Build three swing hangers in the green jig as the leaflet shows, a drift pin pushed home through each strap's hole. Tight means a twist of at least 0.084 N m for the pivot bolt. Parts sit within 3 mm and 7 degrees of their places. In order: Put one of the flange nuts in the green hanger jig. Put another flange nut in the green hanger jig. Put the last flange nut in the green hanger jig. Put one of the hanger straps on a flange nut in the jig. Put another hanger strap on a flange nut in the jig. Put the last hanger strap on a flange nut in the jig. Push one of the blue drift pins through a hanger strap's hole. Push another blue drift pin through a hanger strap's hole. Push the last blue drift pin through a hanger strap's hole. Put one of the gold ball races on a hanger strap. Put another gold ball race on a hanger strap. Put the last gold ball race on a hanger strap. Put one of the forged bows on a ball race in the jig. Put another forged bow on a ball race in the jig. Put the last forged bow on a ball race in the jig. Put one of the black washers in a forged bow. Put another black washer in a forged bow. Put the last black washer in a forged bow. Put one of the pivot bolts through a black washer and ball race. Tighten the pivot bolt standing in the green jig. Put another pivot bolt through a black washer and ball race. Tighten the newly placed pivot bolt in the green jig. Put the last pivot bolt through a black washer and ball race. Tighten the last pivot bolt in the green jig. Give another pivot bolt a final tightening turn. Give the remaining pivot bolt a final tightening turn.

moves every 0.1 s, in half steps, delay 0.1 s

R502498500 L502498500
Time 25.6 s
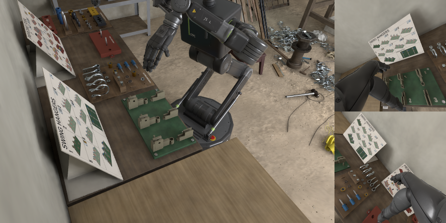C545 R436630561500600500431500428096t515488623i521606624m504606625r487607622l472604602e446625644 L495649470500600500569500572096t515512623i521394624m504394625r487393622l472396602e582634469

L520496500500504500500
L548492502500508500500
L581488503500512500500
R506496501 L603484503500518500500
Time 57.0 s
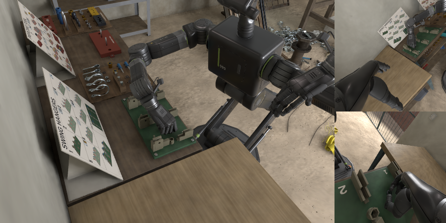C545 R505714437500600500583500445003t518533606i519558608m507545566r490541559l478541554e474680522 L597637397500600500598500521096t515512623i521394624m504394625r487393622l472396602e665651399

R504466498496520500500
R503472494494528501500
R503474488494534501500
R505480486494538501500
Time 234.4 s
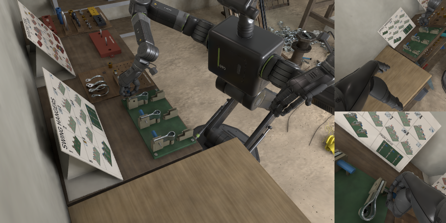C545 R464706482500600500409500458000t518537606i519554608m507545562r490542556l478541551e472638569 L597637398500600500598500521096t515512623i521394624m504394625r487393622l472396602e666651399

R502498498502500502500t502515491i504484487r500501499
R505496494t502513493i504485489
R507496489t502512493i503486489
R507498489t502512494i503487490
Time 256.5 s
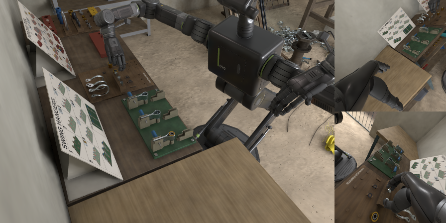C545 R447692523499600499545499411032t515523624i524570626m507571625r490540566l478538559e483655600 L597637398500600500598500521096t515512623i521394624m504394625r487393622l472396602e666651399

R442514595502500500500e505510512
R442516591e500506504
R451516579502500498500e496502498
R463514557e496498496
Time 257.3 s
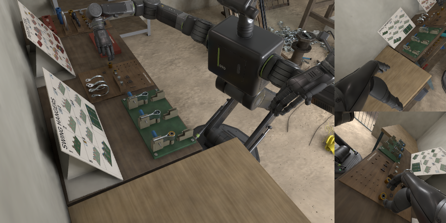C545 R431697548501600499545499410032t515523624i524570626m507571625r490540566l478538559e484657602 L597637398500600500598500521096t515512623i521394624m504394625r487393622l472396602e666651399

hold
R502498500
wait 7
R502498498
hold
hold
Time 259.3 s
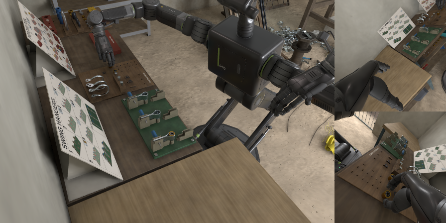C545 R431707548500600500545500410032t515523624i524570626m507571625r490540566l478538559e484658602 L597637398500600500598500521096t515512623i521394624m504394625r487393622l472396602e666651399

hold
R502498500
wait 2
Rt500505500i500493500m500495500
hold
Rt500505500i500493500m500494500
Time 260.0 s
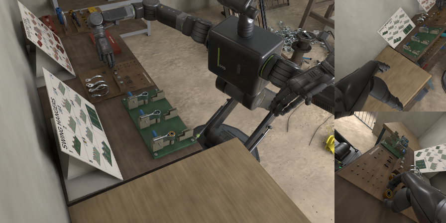C545 R431708548500600500545500410030t515524624i524569626m507570626r490540566l478538559e484659602 L597637398500600500598500521096t515512623i521394624m504394625r487393622l472396602e666651399

Rt500504500i500493500m500494500
Rt500504500i500493500m500494500
Rm500494500
Rt500499500i500499499m500494500
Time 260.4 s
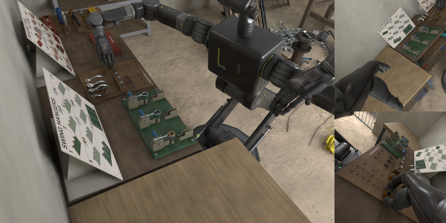C545 R431708548500600500545500410017t515529625i524560626m507562626r490540566l478538559e484659602 L597637398500600500598500521096t515512623i521394624m504394625r487393622l472396602e666651399

Rt500504499i499496499m500498499
Rt501510497i499495498m499498498r500500498l501501498
Rt500509498i499496499m499500498r500500497
Ri499496499m500498499l501501497
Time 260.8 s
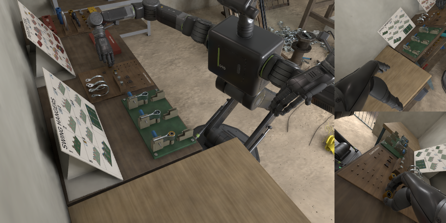C545 R431708548500600500544500410015t515529624i524558626m507560626r490540565l478539559e484659602 L597637398500600500598500521096t515512623i521394624m504394625r487393622l472396602e666651399

Ri499495499m500497499r500500497
Rt501507499r500500497l500500498
Rl500500498
Rt502508498r500501497l500501498
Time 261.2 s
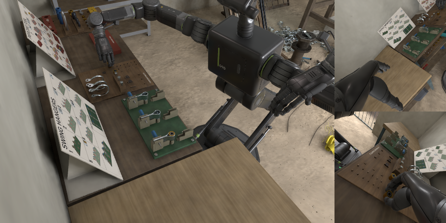C545 R431708548500600500544500410014t514530624i524558626m506560625r490540562l479540556e484659602 L597637398500600500598500521096t515512623i521394624m504394625r487393622l472396602e666651399

R502494500l500501498
R502480500r500501498
R502464496m500496499r500501498l500501499
R511454483t501508498l500501499
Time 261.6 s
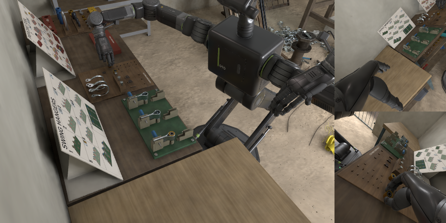C545 R431707548500600500545500410014t515531624i524558626m506560625r490541559l479541553e485658602 L597637398500600500598500521096t515512623i521394624m504394625r487393622l472396602e666651399

R523450466i499494498
R539452442r500501499
R553458421
R564466406t501509498l500500499
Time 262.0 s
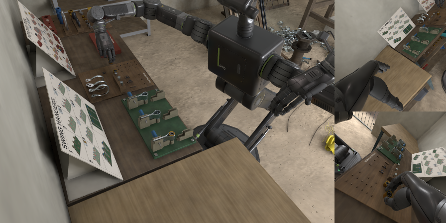C545 R435697542500600500544500410013t515531624i524558626m506560626r490542557l478542552e485657602 L597637398500600500598500521096t515512623i521394624m504394625r487393622l472396602e666651399

R566474404498500498500m500496498e493484489 Le500500502
R568478402r499500499
R566482402
R568488402
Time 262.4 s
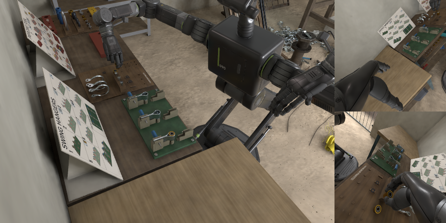C545 R448692522500600500545500410012t516531624i524556625m506561626r490543557l478542551e483655600 L597637398500600500598500521096t515512623i521394624m504394625r487393622l472396602e666651399

R566490402i499498499m500494497r500501499e481476462
R566490402e478472458
R566490402496500498500e478470452
R568494402
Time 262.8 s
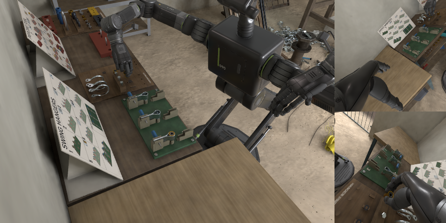C545 R462690502501600500545500410011t516532624i523554625m507561625r490543556l478542551e479650592 L597637398500600500598500521096t515512623i521394624m504394625r487393622l472396602e666651399

R566494404
R566498402i500499500
R568498402e481464419
R566500402e485464415
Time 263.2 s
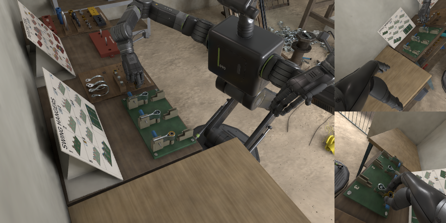C545 R475689482501600499545498411011t516532624i523555625m507561625r490543556l478542551e473644578 L597637398500600500598500521096t515512623i521394624m504394625r487393622l472396602e666651399

R566500404t499509498i500499500e488470409
R564502406496500500500e492476410
R559504413e498478412
R546502430e502482428
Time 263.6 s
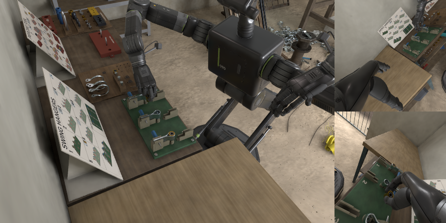C545 R489690462501600499545498411011t516532625i524555625m507561625r490543556l478542551e471638560 L597637397500600500598500521096t515512623i521394624m504394625r487393622l472396602e666651399

R532504453e503488448
R516500479e504490474
hold
hold
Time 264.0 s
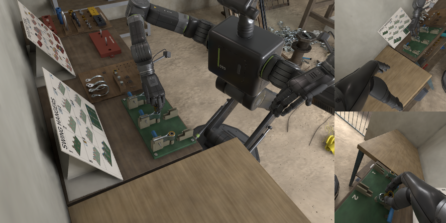C545 R497691450501600498545497411011t516532625i524555625m507561626r490543556l478542551e472635548 L597637397500600500598500521096t515512623i521394624m504394625r487393622l472396602e666651399

hold
R500498502
hold
hold
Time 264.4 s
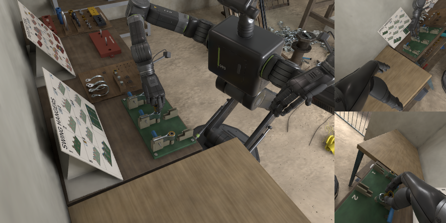C545 R496691450501600497545497411011t516532625i524555625m507561625r490543556l478542551e472635548 L597637397500600500598500521096t515512623i521394624m504394625r487393622l472396602e666651399

R500496504
hold
hold
R500498504t498508497i500500499
hold
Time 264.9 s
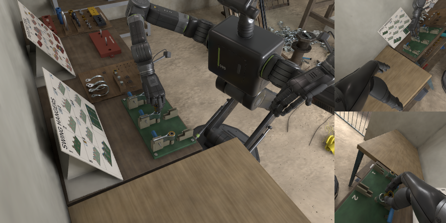C545 R496691450501600497545497411011t516532625i524555625m507561625r490543556l478542551e472634549 L597637398500600500598500521096t515512623i521394624m504394625r487393622l472396602e666651399

hold
hold
hold
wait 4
R501510506503500492500
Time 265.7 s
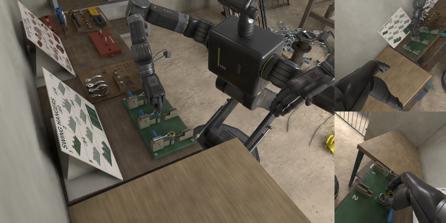C545 R497691451501600497545497411011t515532624i524555625m507562626r490543556l478542551e472634549 L597637398500600500598500521096t515512623i521394624m504394625r487393622l472396602e666651399

R501520508507500483500
R501520506505500486500
R500508504
R498500502
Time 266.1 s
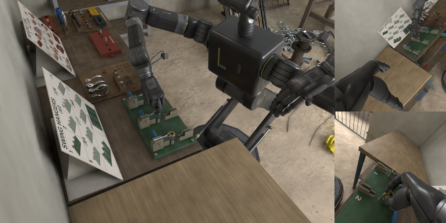C545 R497694451509600501544496411011t515532624i524555625m507562626r490543556l478542551e470638548 L597637397500600500598500521096t515512623i521394624m504394625r487393622l472396602e666651399

R498498502
R496498500
R496500500500500502500
R500500502497500508500t500508498i500500501m499492497
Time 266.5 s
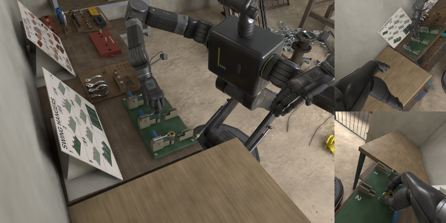C545 R496694451509600500544496411011t515532624i524555625m507562626r490543556l478542551e470639548 L598637398500600500598500521096t515512623i521394624m504394625r487393622l472396602e666651399

R504500504493500515500
R506500505491500517500
R509500507491500517500
R506500505
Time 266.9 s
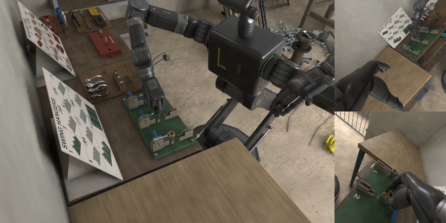C545 R497695451501600497545497411011t515532624i524556626m506561626r490543556l478542551e471637549 L597637398500600500598500521096t515512623i521394624m504394625r487393622l472396602e666651399

R504502504496500504500t500507498i499496498m500494497
R500506504t500505499i499497499m500495498
R500508504t500504499i500499499r500499502l501500501
R500508504l501499502
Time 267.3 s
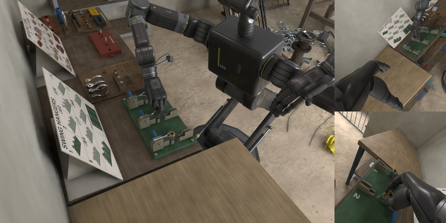C545 R497696451497600494545496411011t515532624i523554625m506561625r490543556l478542551e471636550 L597637397500600500598500521096t515512623i521394624m504394625r487393622l472396602e666651399

R502508504t500506498r500499502e502496498
hold
R500500502t499506498
hold
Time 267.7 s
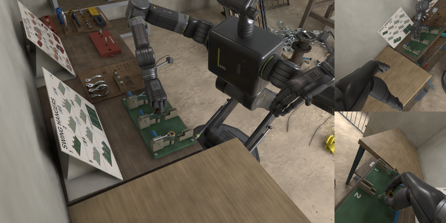C545 R497698452497600494545496411011t516531624i524555625m506561625r490542558l479541553e471635550 L597637397500600500598500521096t515512623i521394624m504394625r487393622l472396602e665652399

hold
Rt499505499m500496499
Rt500502500m500499500
Rt500499500i500501500m500501500
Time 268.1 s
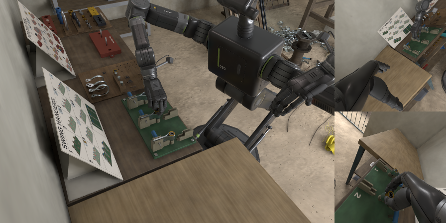C545 R497698452497600494545496411011t515531624i524555625m506561625r490542558l479541553e471635550 L597637398500600500598500521096t515512623i521394624m504394625r487393622l472396602e665652399

Rt500499500i500502500
Rt500498500i500503500m500503500
Rt500498500i500503500m500503500
Rt500494499i500508500m500507500r500500501l500500501
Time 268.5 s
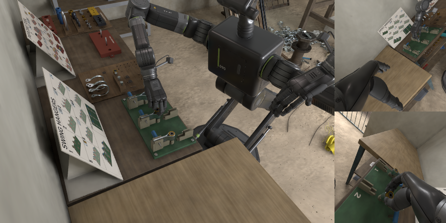C545 R497698452497600494545496411015t515529624i524556625m506562625r490542558l479541553e471635550 L597637397500600500598500521096t515512623i521394624m504394625r487393622l472396602e665652399

Rt500495500i500510501m500508501r500499504
Ri500509501m500505501r500499505l500500502
Rt500500501m500501500r500499505
Rr500499503l500500502
